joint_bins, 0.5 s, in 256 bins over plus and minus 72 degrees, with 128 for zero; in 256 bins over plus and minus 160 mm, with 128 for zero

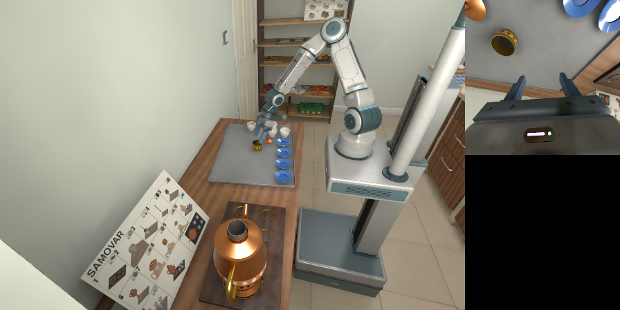R joints 57 36 55 129 -52 17 6, 511 -34 153, 34 19 -92, -50 87 0, 70. Torso joints 564. Camera 304 965 827, 27 -75 -61, -96 -28 -8

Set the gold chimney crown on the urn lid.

137 143 118 116 125 128 114 162 128
